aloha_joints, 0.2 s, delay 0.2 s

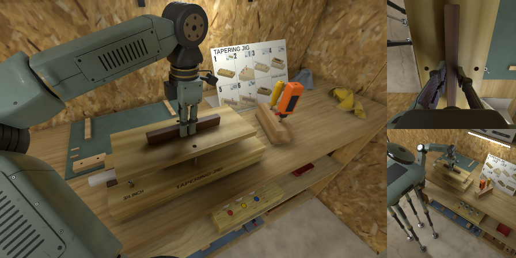R joints -37 115 65 111 57 104 6, 571 -167 172, 0 3 -100, 100 1 0, 22. Torso joints 619. Base. Camera 233 -35 476, 68 -32 -66, -42 -91 0
[-0.653, 2.010, 1.128, 1.937, 0.994, 1.807, 0.113, 0.18, 0.619, 0.000, 0.000, 0.000]

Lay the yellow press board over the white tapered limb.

[-0.660, 2.012, 1.116, 1.958, 0.978, 1.804, 0.095, 0.00, 0.619, 0.000, 0.000, 0.000]
